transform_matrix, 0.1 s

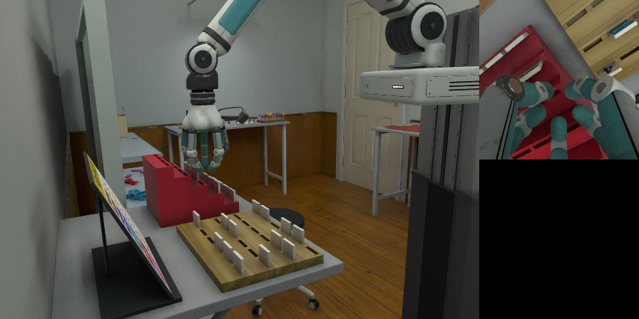R 633 102 124, 1 0 -100, 93 37 1, 30, tips 0 -23 146, 22 -7 147, 13 19 147, -14 18 147, -22 -7 147. Camera 596 967 324, -5 -98 -22, -100 6 -3
matrix: -0.367 0.930 0.013 0.633 0.930 0.367 0.005 0.102 0.000 0.014 -1.000 0.124; gripper: 0.030; thumb: 0.000 -0.023 0.146; index: 0.022 -0.007 0.147; middle: 0.013 0.019 0.147; ring: -0.014 0.018 0.147; little: -0.022 -0.007 0.147

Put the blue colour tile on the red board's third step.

matrix: -0.367 0.930 0.009 0.615 0.930 0.367 0.007 0.147 0.003 0.011 -1.000 0.108; gripper: 0.029; middle: 0.013 0.018 0.147; ring: -0.013 0.019 0.147; little: -0.022 -0.007 0.146
